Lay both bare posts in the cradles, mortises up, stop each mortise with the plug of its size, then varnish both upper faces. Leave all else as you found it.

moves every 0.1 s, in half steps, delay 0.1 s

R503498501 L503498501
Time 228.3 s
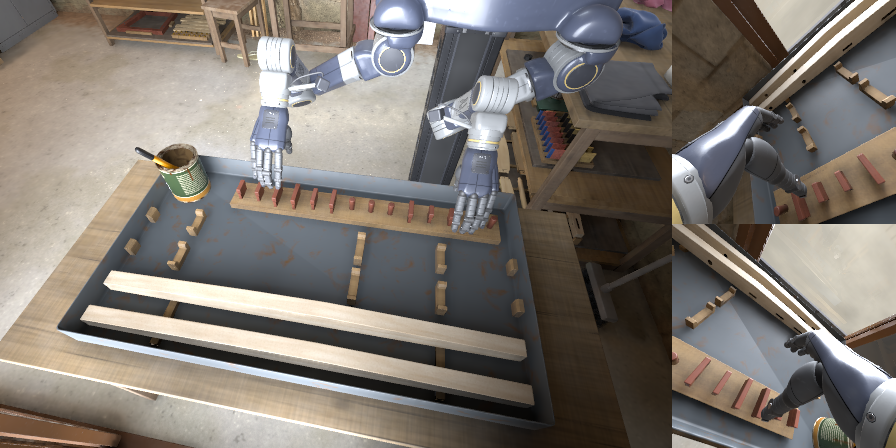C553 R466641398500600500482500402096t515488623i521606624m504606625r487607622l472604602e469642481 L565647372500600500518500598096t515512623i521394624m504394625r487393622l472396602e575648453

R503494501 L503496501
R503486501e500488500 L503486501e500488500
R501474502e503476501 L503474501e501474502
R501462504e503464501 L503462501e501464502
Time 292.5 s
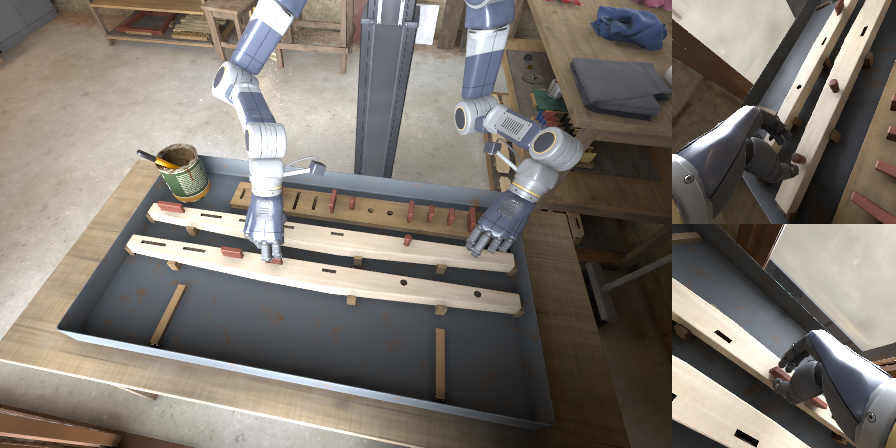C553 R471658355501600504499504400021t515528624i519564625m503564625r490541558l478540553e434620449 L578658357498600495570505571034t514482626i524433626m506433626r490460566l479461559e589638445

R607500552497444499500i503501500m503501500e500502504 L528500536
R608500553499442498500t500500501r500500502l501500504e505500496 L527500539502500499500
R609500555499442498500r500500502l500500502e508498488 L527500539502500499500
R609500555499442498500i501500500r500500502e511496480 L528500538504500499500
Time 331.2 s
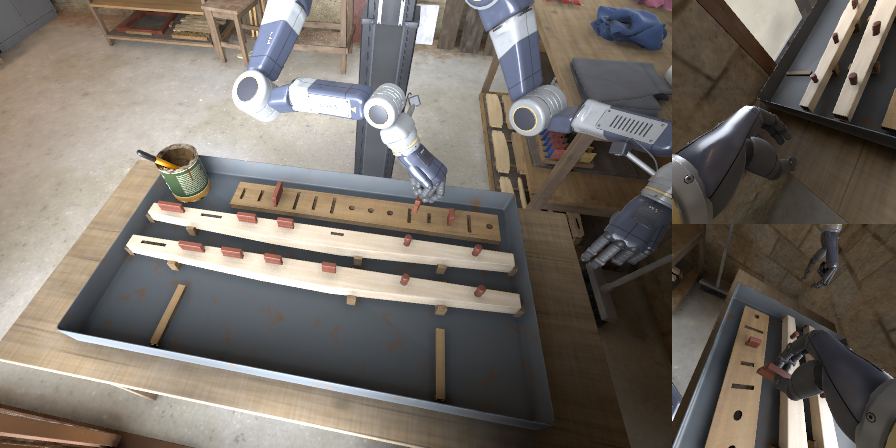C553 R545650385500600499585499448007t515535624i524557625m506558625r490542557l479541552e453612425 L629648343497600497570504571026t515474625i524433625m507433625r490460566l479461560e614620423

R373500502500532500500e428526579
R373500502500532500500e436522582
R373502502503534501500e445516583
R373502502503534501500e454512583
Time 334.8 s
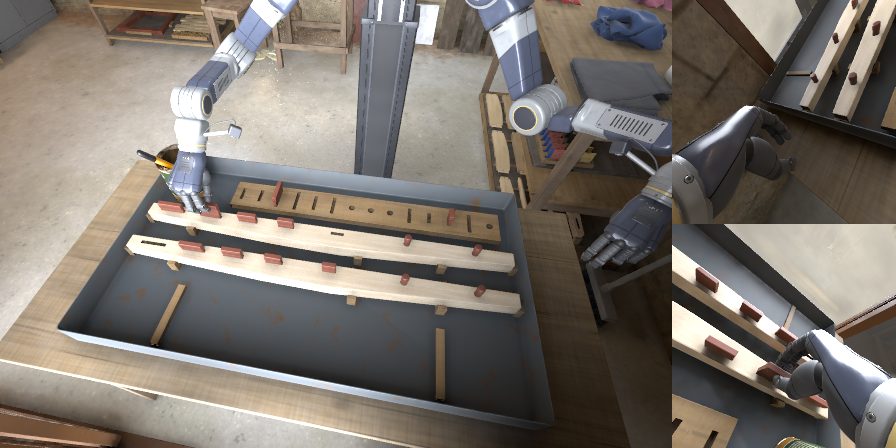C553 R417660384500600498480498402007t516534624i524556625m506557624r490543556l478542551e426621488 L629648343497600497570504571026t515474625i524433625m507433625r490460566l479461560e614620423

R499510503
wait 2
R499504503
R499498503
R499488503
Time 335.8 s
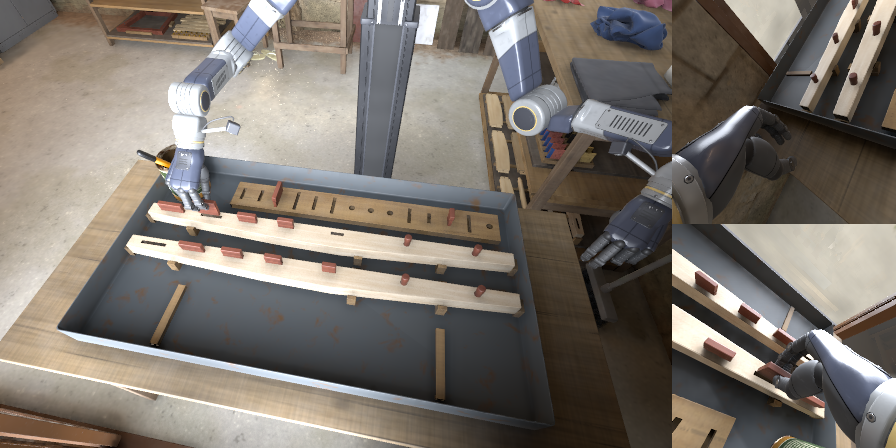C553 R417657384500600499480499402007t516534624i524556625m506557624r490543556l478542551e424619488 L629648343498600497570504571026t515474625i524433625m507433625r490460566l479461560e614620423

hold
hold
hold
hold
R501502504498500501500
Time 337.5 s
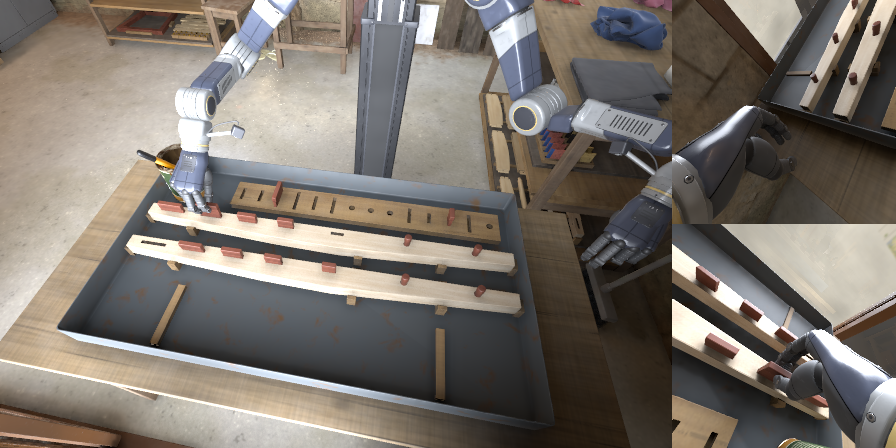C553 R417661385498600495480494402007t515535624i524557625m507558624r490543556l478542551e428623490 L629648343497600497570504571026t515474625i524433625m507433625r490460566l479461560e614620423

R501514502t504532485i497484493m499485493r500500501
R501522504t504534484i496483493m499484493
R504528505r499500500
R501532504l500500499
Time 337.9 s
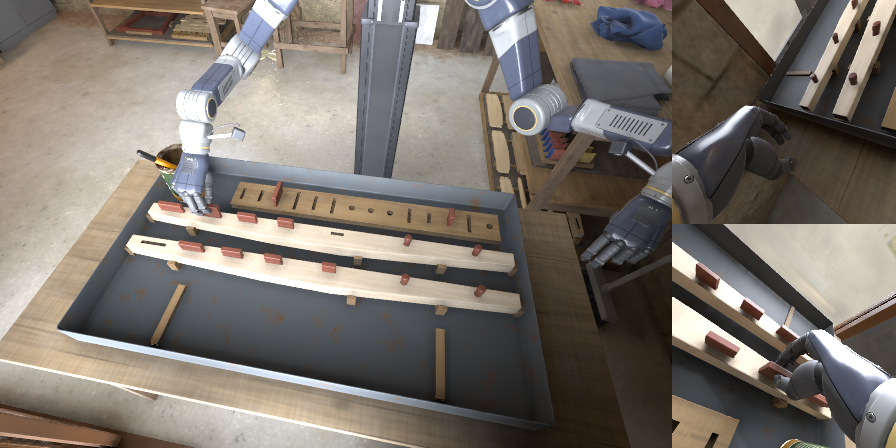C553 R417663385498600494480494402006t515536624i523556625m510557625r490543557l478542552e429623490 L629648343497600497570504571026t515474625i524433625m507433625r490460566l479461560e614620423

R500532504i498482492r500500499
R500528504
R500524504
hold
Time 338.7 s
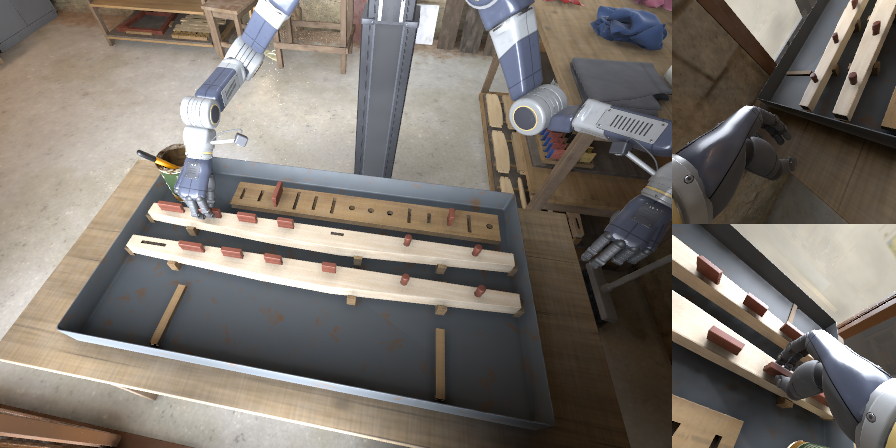C553 R418666385498600494480493402006t513536623i524556625m505557625r490543556l478542551e431625491 L630648343497600497570504571026t515474625i524433625m507433625r490460566l479461560e614620423

R498508505t502509498i500496499m501495498 L496508501t500494499i500502500m500502500l500500499
R498488505t501499500i501500500m501500500 L496526501t500498500
R500466506502496499500t501498500i501501500m500502500e481484501 L495542504500502500500t500495499m500502499r500500499
R510454509500488500500t500497499i501502499m500502499e474476506 L486540512500508500500t500501500i500499500m499500500r499500500
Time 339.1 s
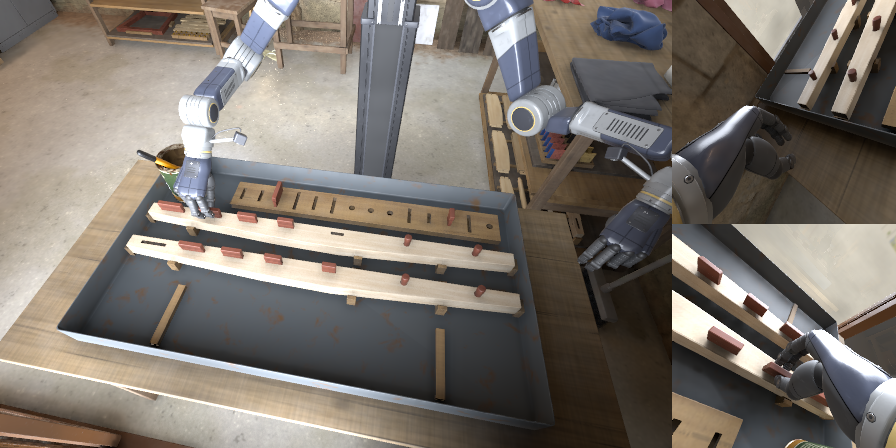C553 R417665385498600495481495402009t514534624i525558626m507559626r490543556l478542551e430624491 L629653343498600497571504571021t515471624i524434625m507435625r490460566l479461559e614621423

R521460515500478500500t500496499i501503499m500504499 L472528526500514500500i500500501l500500501
R532480520501464502500t500495500i500507500m500506500r500499502l501499504 L453514538500522500500i500501500m500500501r500500501
R540494525503450501500t501496501i499506501r500498506l501499503 L438504549499530498500i500501500
R545500527502444499500r500499504l501498506 L429500554501532497500
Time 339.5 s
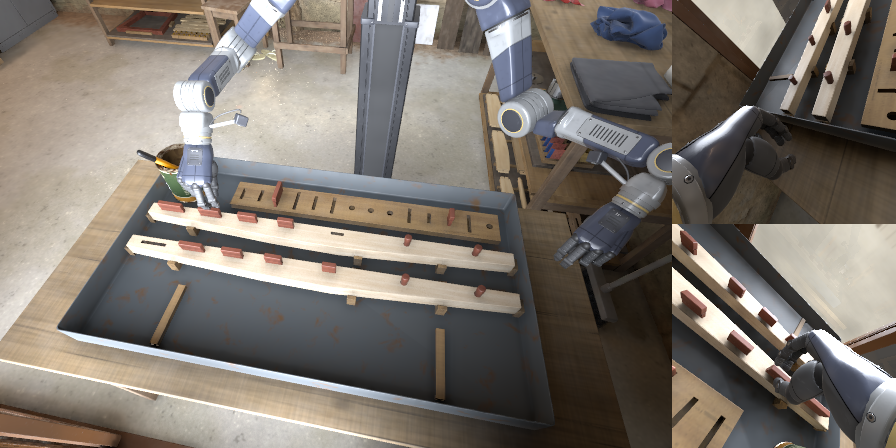C553 R423658388498600495503495400019t514530623i526563625m507564625r490542557l478541553e426620493 L621658349497600497580504560021t515471624i524435626m506435625r490460566l478461560e610625427

R548500528502442499500i499501500l500500503 L426498556502534499500
R551500529503442501500i499500500r500500502l500500503 L426498558502536499500
R551498529503442501500m499500500l500500502 L428500557502536499500
R551500529502442499500r500500502 L428500557500536500500
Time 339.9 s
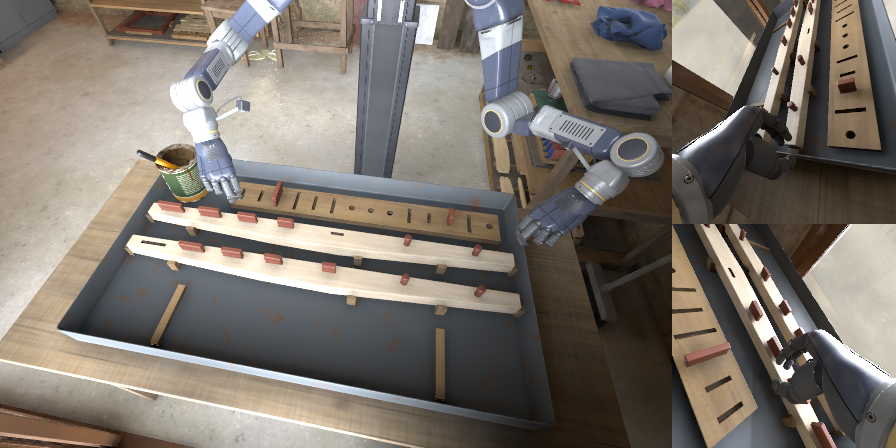C553 R434658395499600497546497411022t515528624i524565625m507565625r490541562l478540557e422615495 L605658362499600498593502537021t515471624i524435625m506435625r490460566l478461560e604631434

R549500530502442499500r500500502e481482484 L428500557500534500500
R549500530503440501500r500500502l501500501 L426500558502534499500
R550498527501440502500r500500502 L427500555502534499500
R550500527502442499500 L429500554502534499500
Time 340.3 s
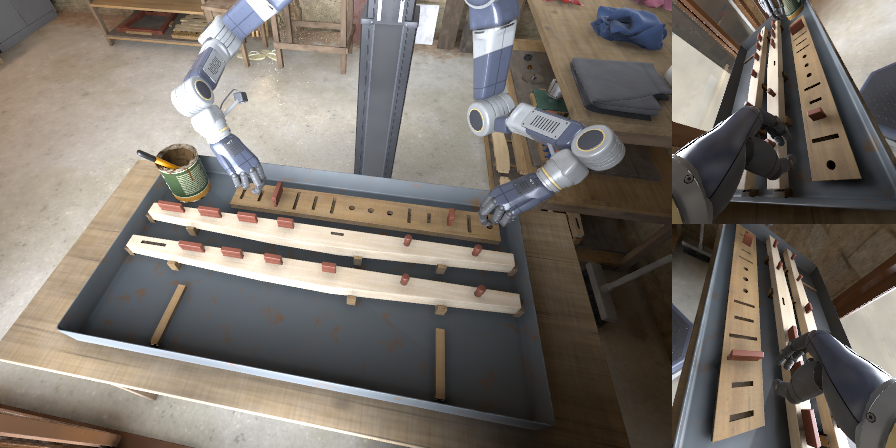C553 R445658401500600498580499441022t515528624i524565626m506565625r490541564l479540559e418612492 L588658374499600499599501511021t515471624i524435625m506435625r490460566l478461560e598635440

R548504528502446499500r500499501l500499501 L431504554502534499500
R542516524503454501500r500499501 L442516547502530499500
R532528520503464501500e495496472 L455528538503522501500
R520530511500478500500 L474530521501512502500
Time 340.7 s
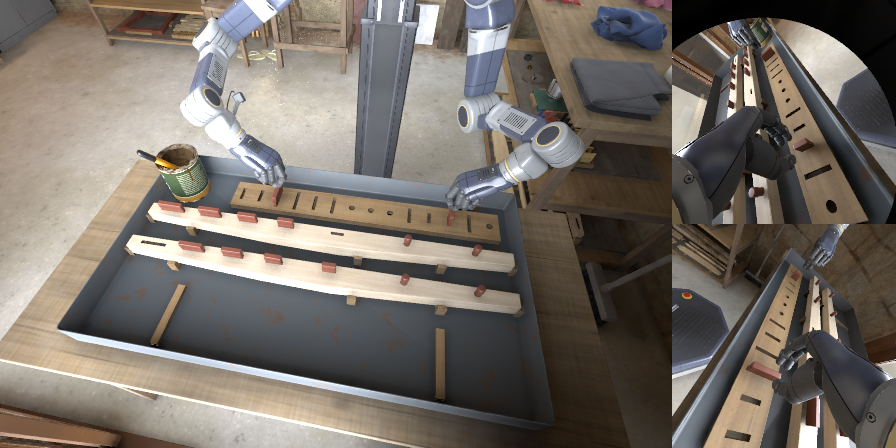C553 R455661406500600500597500476022t515528624i524565626m506565625r490540566l479539560e416610485 L574660385500600500599500487021t515471624i524435625m506435625r490460566l478461560e592638446

R509526505500490500500 L489526511500506500500
R503514503 L498516505500502500500
hold
hold
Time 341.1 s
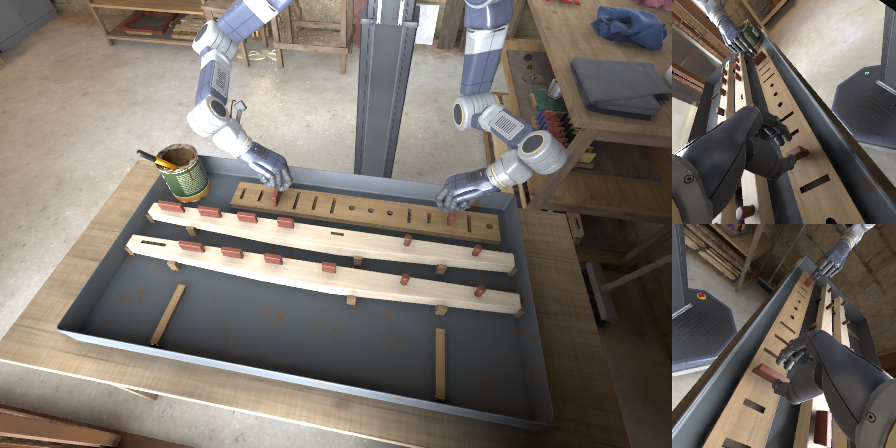C553 R456665407500600500599500483022t515528624i524565626m506565625r490540566l479539560e416611483 L571665387500600500598500483021t515471624i524435625m506435625r490460566l478461560e590639449

hold
hold
R503498501
L502500499
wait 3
R501504502 L501504502
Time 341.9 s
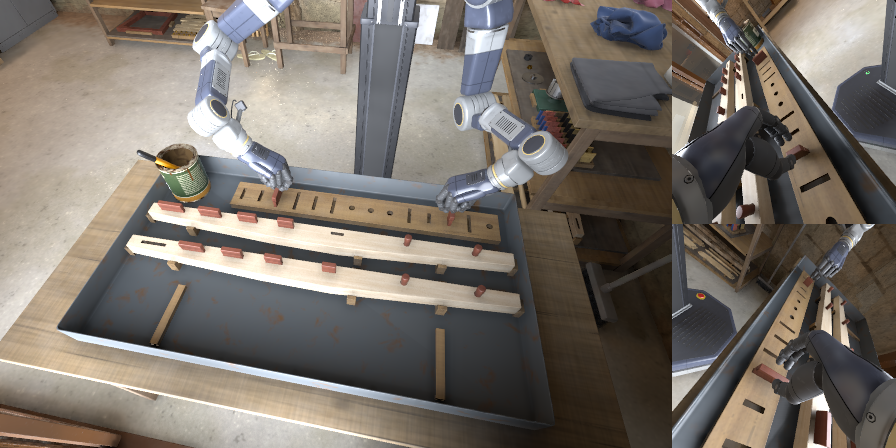C553 R457665407500600500598500483022t515528624i524565626m506565625r490540566l479539560e416611483 L572665387500600500599500483021t515471624i524435625m506435625r490460566l478461560e590639449

R501510502t500504500i500495500m500496500 L501510502t500497500i500504500m500505500
R501520502 L503518501t500496500i500505500
R501524502t500504500i500494500m500496500 L503524503i500505500m500506500
R500520500t500504500i500494500m500495500 L501522504t500497501i500505500m500506500
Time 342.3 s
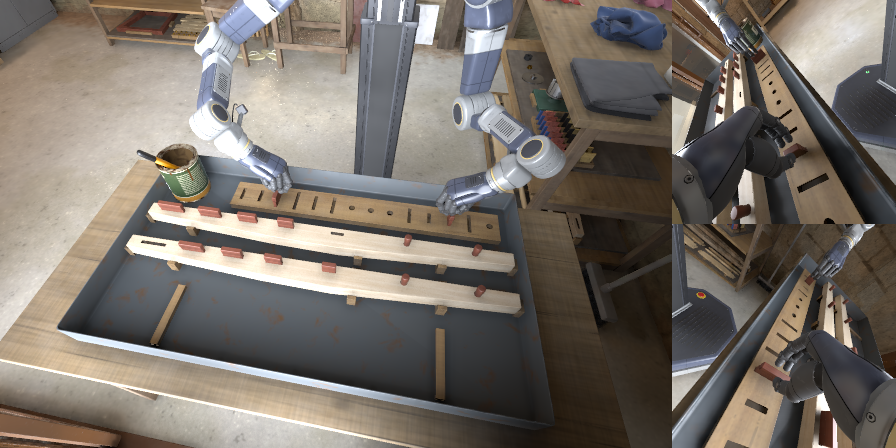C553 R457669407500600500598500483015t515532624i524561626m506562625r490540566l479539560e417612483 L572668387500600500599500483014t515468624i524439626m506439626r490460566l478461560e590639450

R500514500t500504500i500494500 L501514502t500497501i500505500m500506500
Rt500504500m500495500 L501506502t500496500i500506500m500506500
R501502502t500499500i499499499m500495500 Lt500497499i500501499m500502499
Rt501504499i499496499m500499500 Lt500492498i499502499m500503498r500500499l501500499
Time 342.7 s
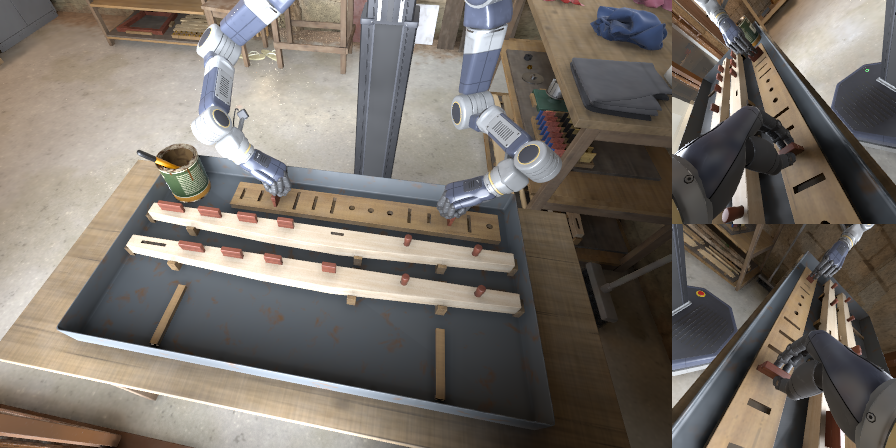C553 R456671407500600500598500483009t515533625i524557626m506557626r490540566l479539560e418613483 L572671387500600500599500483009t515468625i524444626m507444627r490460566l478461560e589639451

R501498502t501510497i499494498m500498498r500500498l500501498 Lt501486496i499504498m499505497r500500497l501500497
R501488502t502515495i499492497m500497497r500500497l501500497 L501492502t501484495i499506498m499507497
R501472502t501515495m500495497r500500497l501501497 L501478502t501486495r500500497l501500497
R501446502r500500497l501501497 L503454501m500507496r500500497l501500497
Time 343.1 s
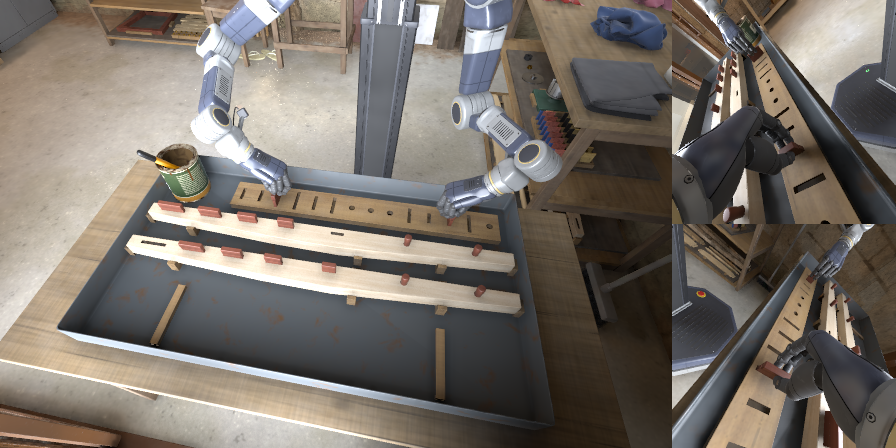C553 R456670407500600500598500483008t515534624i525556626m506557625r490540564l479539558e418613483 L572670387500600500599500483007t515466625i524443626m506444626r490460564l479461557e589639451

R498426501t501513496i498492497r500500497e479472496 L500436500i498507498r500500497e520494479
R489426494500508500500t502513496r500500497l500500498e477468496 L491436499500494500500r500500497l500500498e522492480
R474436484500518500500r500500497l500500498e482474499 L481446497500486500500r500500497l500500498e514494488
R451456470500532500500e490484502 L458466491500474500500e498500501
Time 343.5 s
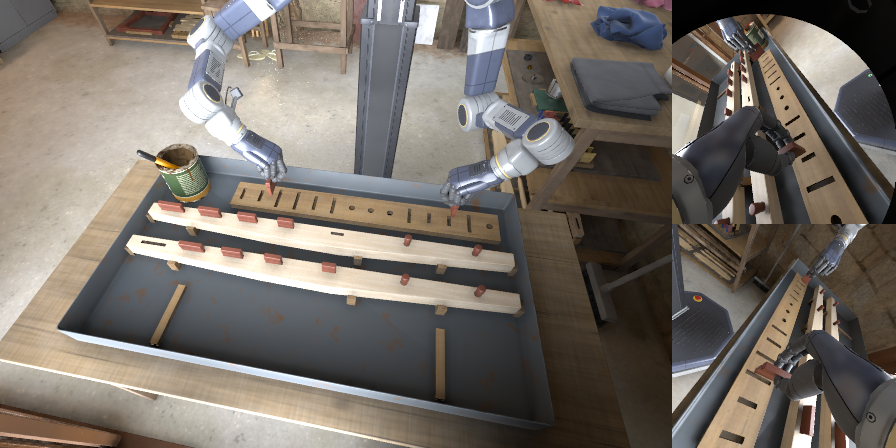C553 R454655406500600500598500478007t514534624i525556626m506558625r490540560l479540555e414608483 L570657387500600500599500486007t515466624i523443626m507444625r490460560l479461554e592638447

R429478458500546500500i498492498r500501497l500501498e495492504 L436486487500460500500m499507497r500499498l500499498
R417494449500554500500e497496503 L420496483501450502500
R412498447500556500500e497496497 L411498482499446503500
R411498445500558500500r499501499l500501498e497494493 L408500481498444501500r499499499l500499499
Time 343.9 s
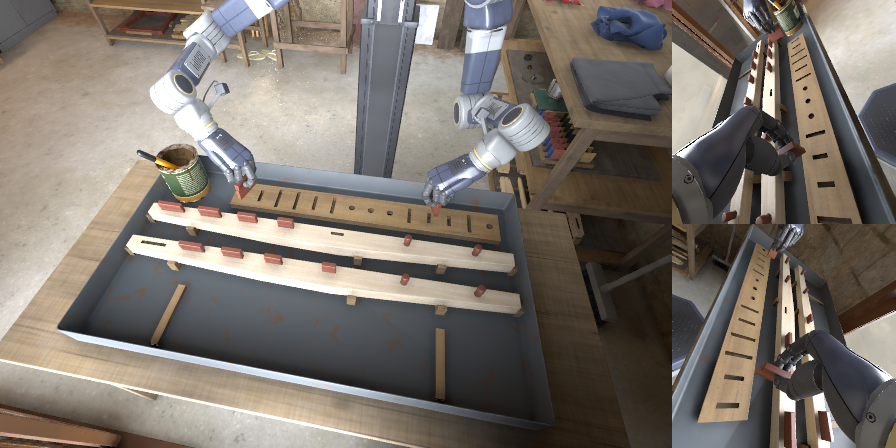C553 R438651396500600500584500445007t514534624i525556626m506558625r490541557l479541552e412605483 L555654383500600501598500518007t515466624i523443626m507444625r491459558l479460552e590639450

R411500445498558501500e496492489 L408500481500442500500
R413500445498558501500 L408500481500442500500
R413498445499558503500t503513496r500502499 L407500479498442501500r500499499l500499499
R413498445499558503500 L407500479498444501500
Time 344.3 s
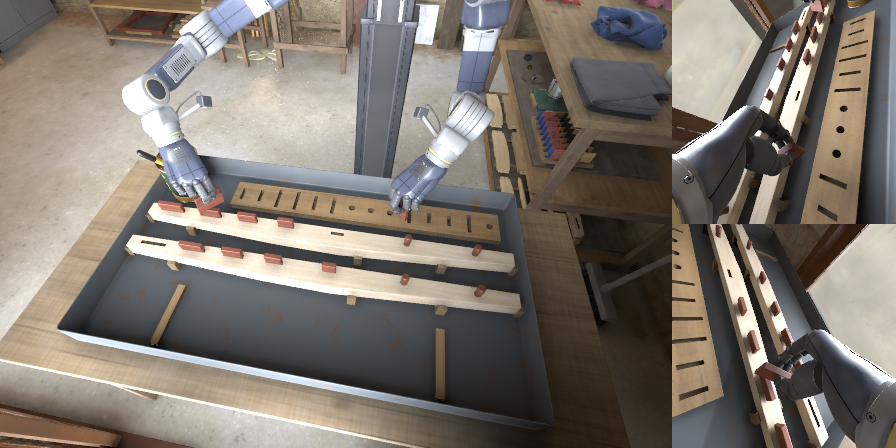C553 R418651383501600500551500414007t514534624i525556626m506558625r490542556l478542551e411604481 L534654379500600501581499559007t515466624i523443626m507444625r490459557l478459551e586640452

R413498445499558503500e493484466 L410500480498444501500
R413500445501558502500e490476459 L410500480497442499500
R414500446499556503500 L410500480498442501500
R427504454499550503500 L415498481498446501500
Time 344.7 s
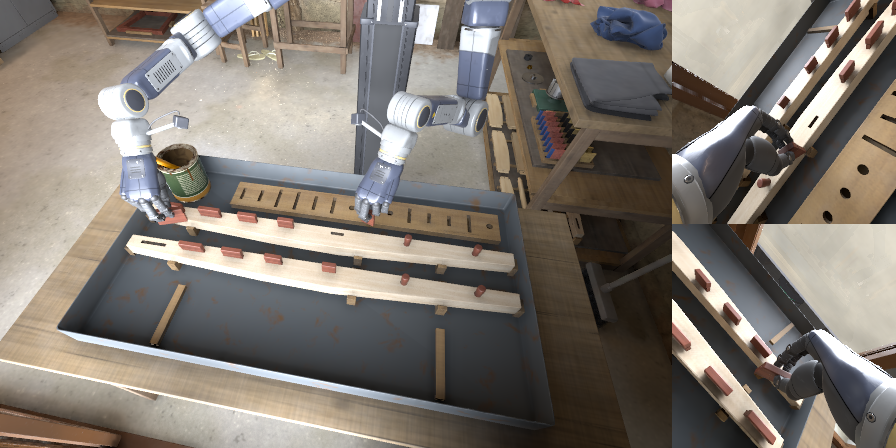C553 R398651371501600501509501400007t515534624i525556626m506558625r490543556l478542551e410600473 L513654374501600500549499587007t515466624i523443626m507444625r490458556l478458551e583638442

R442510463498540501500 L425496485498452501500
R465514477499524503500 L448496489499466503500
R485514491499510503500 L470498495501478502500
R499508498499504503500 L488498498
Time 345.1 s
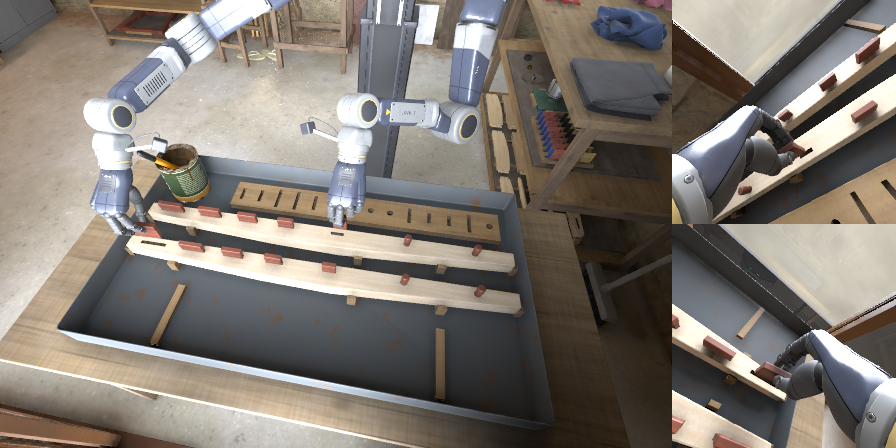C553 R386653364501600500484500401007t515534624i525556626m506558625r490543556l478542551e410598465 L498654371500600500520500598007t515466624i523443626m507444625r490458556l478458551e572632428

hold
hold
L503500501498500501500
hold
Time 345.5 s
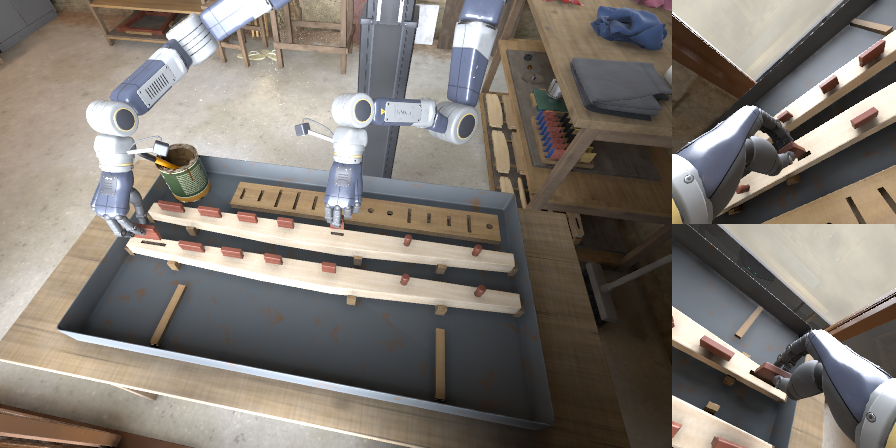C553 R386654363500600500483500402007t515534624i525556626m506558625r490543556l478542551e410599464 L498654371500600500517500599007t515466624i523443626m507444625r490458556l478458551e569631427

L501498504
hold
hold
hold
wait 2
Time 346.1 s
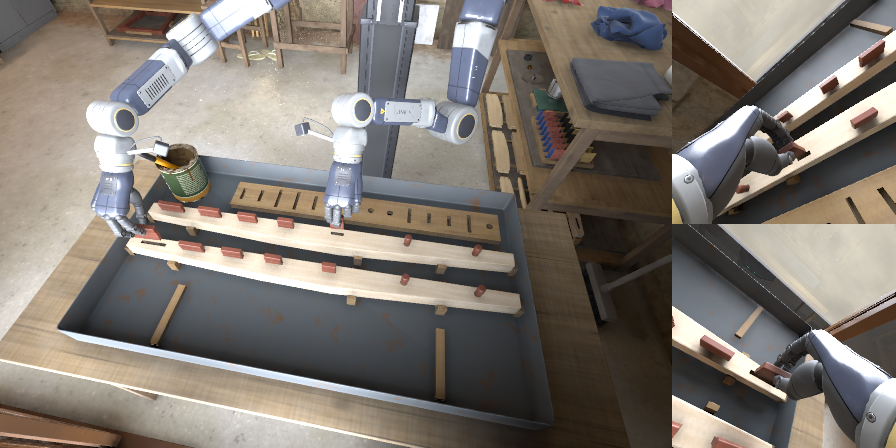C553 R386654363500600500483500401007t515534624i525556626m506558625r490543556l478542551e410599464 L497654371500600500517500599007t515466624i523443626m507444625r490458556l478458551e570632427

R503496503
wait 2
R503498501
hold
R503500501501502497500 L503502501
R502504499502506495500 L503506501499502503500
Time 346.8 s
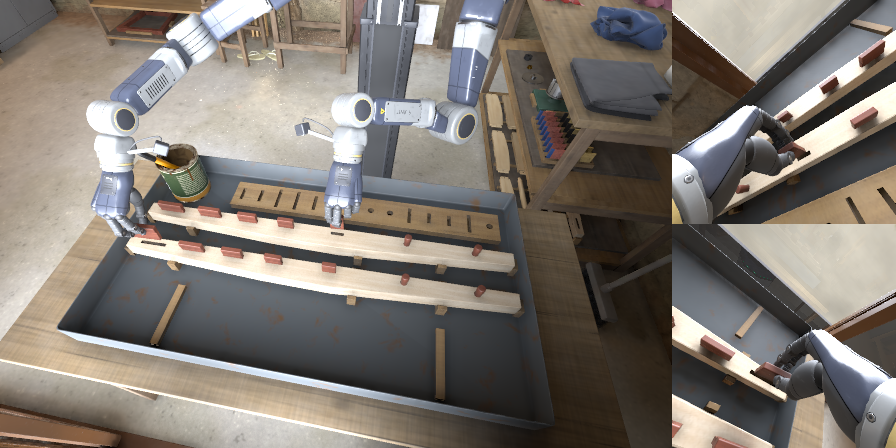C553 R386654364500600500483500401007t515534624i525556626m506558625r490543556l478542551e410599465 L497654371500600500517500599007t515466624i523443626m507444625r490458556l478458551e570632427

R500510500501508493500 L504512500497504503500
R500516500501508491500 L504518500497506503500
R503518501500508494500 L503520503
R503516501 L503518501
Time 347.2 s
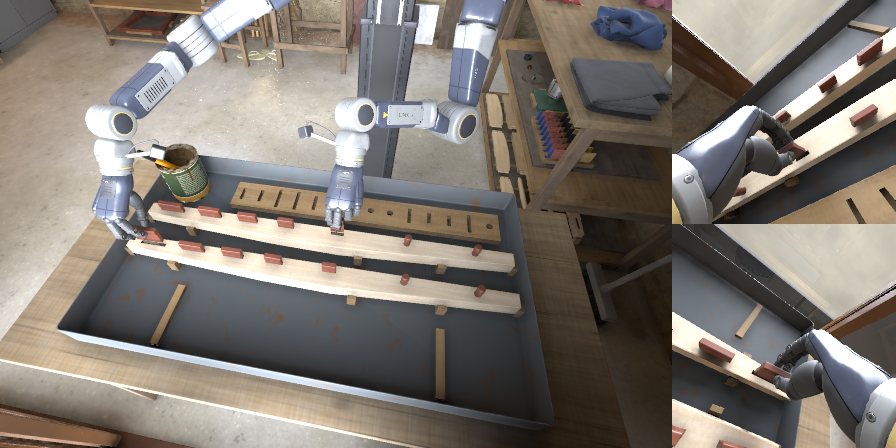C553 R386657363505600501478502403007t515534624i525556626m506558625r490543556l478542551e411599463 L498657370498600498520502598007t515466624i523443626m507444625r490458556l478458551e571633429

R501512502 L503514501
R501510502 L503512501
R503508501 L503510501
R503508501 L503508501
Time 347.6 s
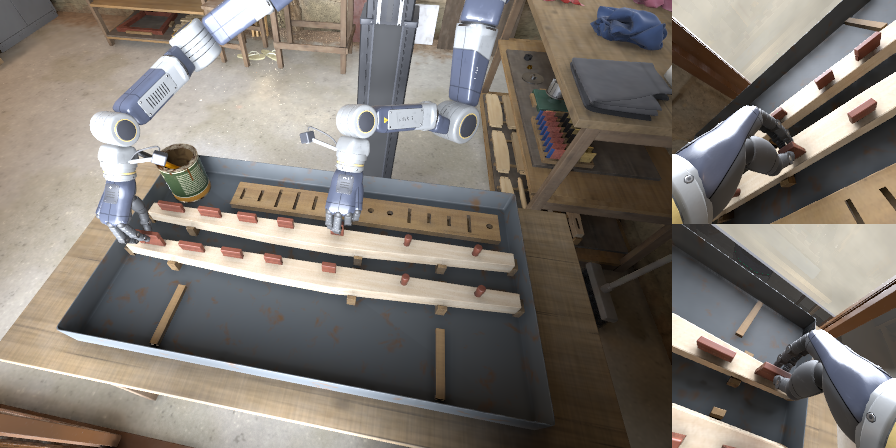C553 R386660363506600500476502403007t515534624i525556626m506558625r490543556l478542551e412601462 L498660370498600498520502598007t515466624i523443626m507444625r490458556l478458551e572634431

R503508501 L503506501
hold
hold
hold
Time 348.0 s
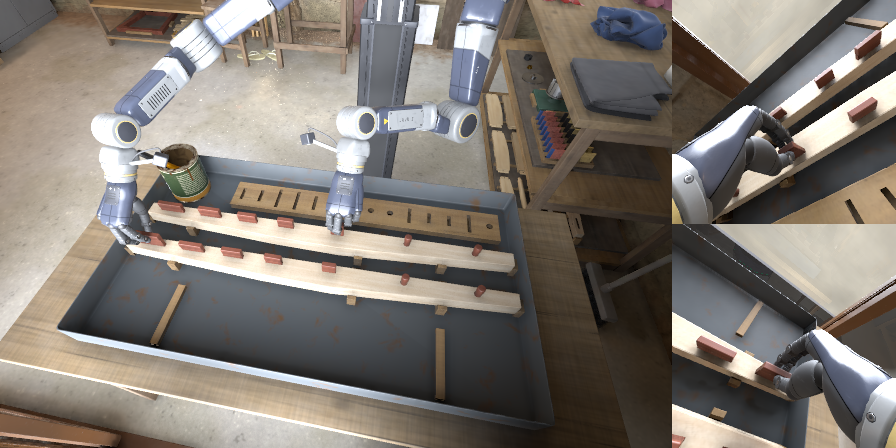C553 R386661363506600500476502403007t515534624i525556626m506558625r490543556l478542551e412601462 L498661370498600498520503598007t515466624i523443626m507444625r490458556l478458551e572634431

R501506504t505522492i497487495m499490496r500499501l500500501 L503508501t503479492i498511495m499511495r500499500l500500501
R501510504t506533484i495482491m499485492 L503512501t504468485i497517492m498517491
R503518503t506535483i495481491m499484492e502502495 L503520503t505466483i497518491m498518490
R503528503i496480491r500501500e504504494 L501526504
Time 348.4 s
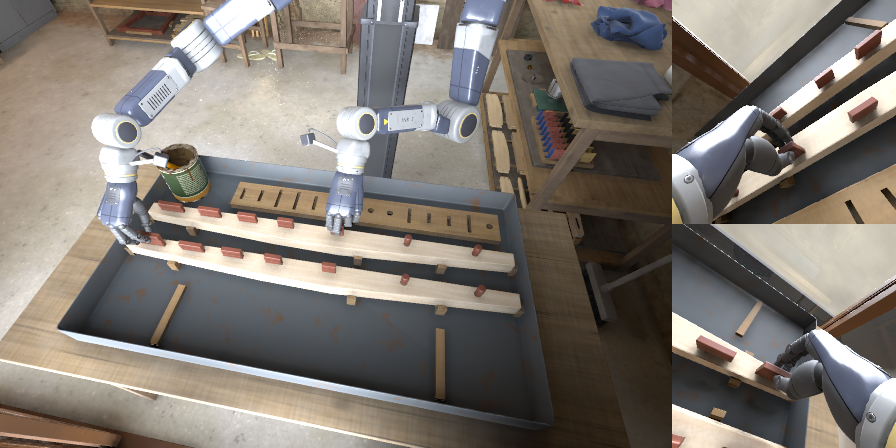C553 R386661363506600500476501403006t515535624i524555626m507557625r490542556l478542551e413601462 L498661370498600498520503598006t515465624i523444625m508444625r490457556l478458551e572634431

R502534506m497484491r500501499 L501530504i497517492l501500500
R502534506i499480491m496483491 L501530504
R503528503 L501526504
R503522503 L500522504i493515493
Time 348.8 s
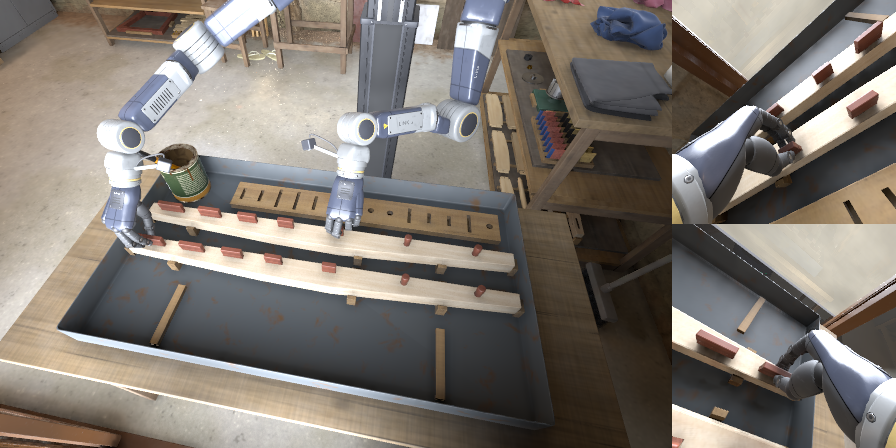C553 R386666363506600500476501403006t515535624i523555626m508557624r490543556l478542551e413602461 L498665370498600497520503598005t516465624i527445625m508445625r490457556l478458551e573634433

Ri493483493m502486493l500500499
R504520505 L501520504502502499500t504465483m496516491l500500499
hold
Ri492482491m500485492 L501520504
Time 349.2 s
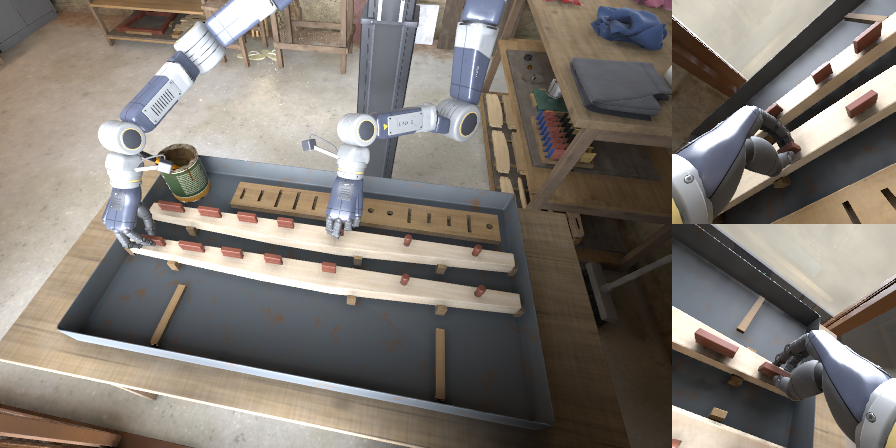C553 R386666363506600499476501403006t516535624i527554626m505556624r490543556l478542551e414603461 L498666370497600497521504598005t515465624i524444625m509445625r490457556l478458551e573635433

Rt504527489i494486494m500489495 Lt503473489i497512495m496513494
R506518504t501510497i497496498m500496498 L501516504t501490497i499504498m498504498
R506512504t500499500i500501500m500501500 L501510504t500501500i500499500m500499500
R504492505t500498500i500502500m499502500 L501488504t500502500i500498500m501498500
R503462503t501497500i501503500m499503500 L504458505t500503500i500497500m501498500
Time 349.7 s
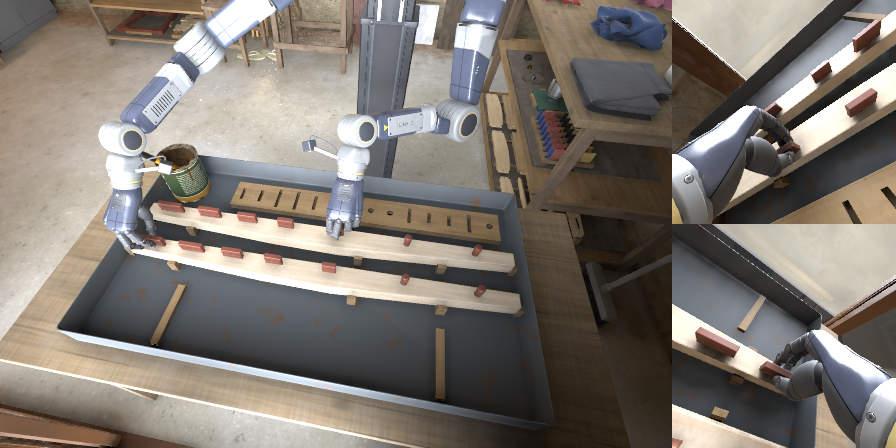C553 R386667363506600500476502403009t515533624i527556626m506558625r490543556l478542550e414603461 L498666371498600498521503598009t515467624i524443625m510443625r490457556l478458551e573635433

R503430503t501496500i500504500m500504500 L518426508t500503500i500496500m501497500
R504412505t500494499i499510499m500506500r500498504l501499504e478462509 L540414514498500501500t500505500i500494500m500492500r500501502l501502502e511496491
R504414505t499497500i498508499m501505500l500499503e478458505 L573422520496498500500t500503500m498494500r500502506l501502505
R503426501t499499500i498505499r500498507l501498505 L599440527494498500500i500496500r500501505l500501504
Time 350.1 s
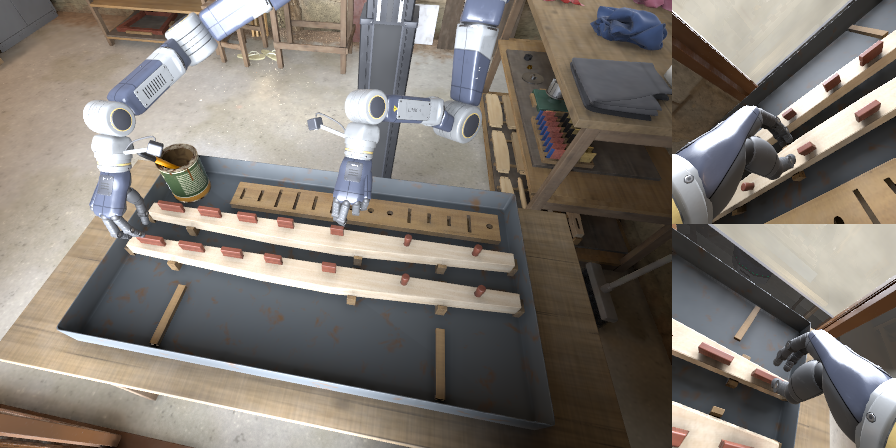C553 R386652363506600500476502403021t516528624i527563625m505563625r490542558l478541553e410598464 L504650372497600497521504598019t515471624i524437625m510437625r490458558l479460552e574634431

R503446501i498501500r500500504l500499502 L613466530492500501500m497499500r500501503l500501506
R503466501t500501500r500500504 L620486531492500501500r500500502
R501482502l500500502 L623496532493498499500r500500502l501500504
Ri499499500r500500502 L623500532493498499500r500500502
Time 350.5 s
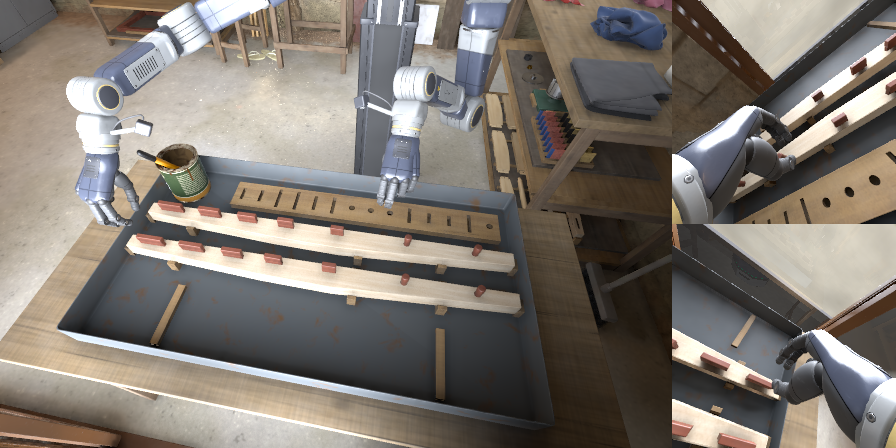C553 R386641363506600500476502403023t515528624i524566625m506565625r490541564l478540555e408593464 L529644378496599491520510598022t515472624i524435625m507435625r490459563l479461558e582640450

Rr500500502 L621502533492498501500r500500502l500500501
Rl501500502 L621502533492498501500r500500502
Rr500499501 L623502532491498499500
L622502530491500499500r500501501
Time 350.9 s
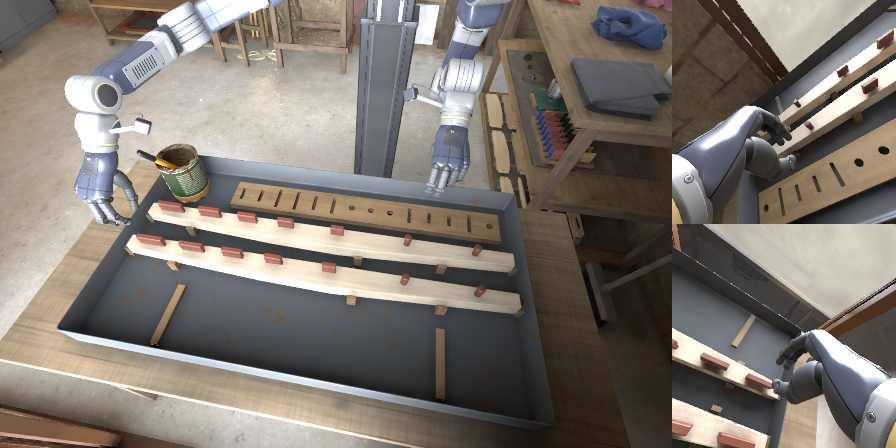C553 R386641364506600500476502403022t515528624i524565625m506565625r490541566l479540558e408592464 L556644385495599485518516597022t515472624i524435625m507435625r490459565l478461560e578638480

Rl500500501 L622502530491500499500
L620500531493498499500
R503498501 L616500531493498499500
L609502529494500500500
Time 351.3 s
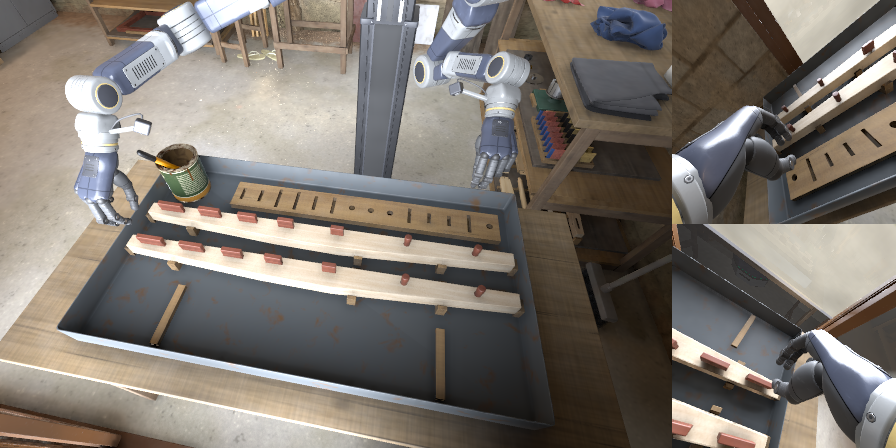C553 R386641363506600500476502403022t515528624i524565625m506565625r490540566l479540559e408592464 L583644392496598478517522596022t515472624i524435625m507435625r490460566l478461560e568634492

L583502523494500500500
L551500514
L525500507
L507500501500500500500
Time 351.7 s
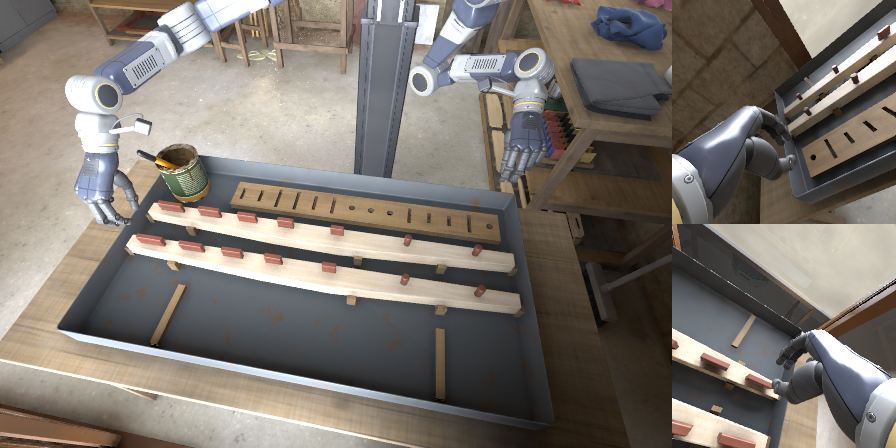C553 R386641363506600500476502403022t515528624i524565625m506565625r490540566l479540559e408592464 L598644395496597474517526595022t515472624i524435625m507435625r490460566l478461560e565635486

hold
L501500502
B500501500
B503508500
B509520500
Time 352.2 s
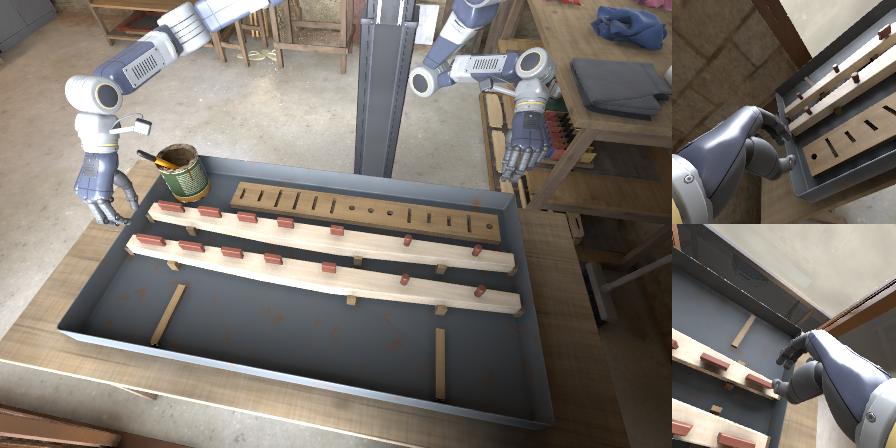C553 R386641363506600500476502403022t515528624i524565625m506565625r490540566l479540559e408592464 L598644395496597474517526595022t515472624i524435625m507435625r490460566l478461560e565635486

B515534500
B519544500
B521550500
B522550500
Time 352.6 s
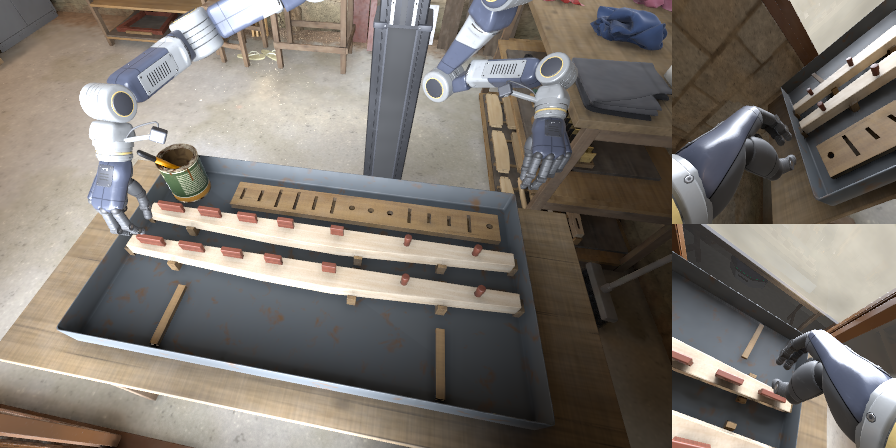C553 R398641356507600500476502403022t515528624i524565625m506565625r490540566l479540559e420592456 L611644388496597474517526595022t515472624i524435625m507435625r490460566l478461560e578636477

B520545500
B516536500
B510524500
B504510500
